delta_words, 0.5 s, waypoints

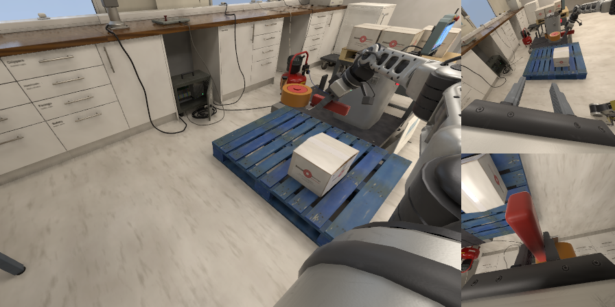R 334 339 657, -32 87 38, -77 0 -64, 22. L -335 74 187, 49 42 77, 62 45 -64, 50. Base. Head -38 41. Camera 426, 0 66 75, 100 0 0

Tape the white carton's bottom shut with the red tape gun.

R left 1 up 1 tipaway 0 close 22 L left 2 tipaway 0 B501500500 E501500
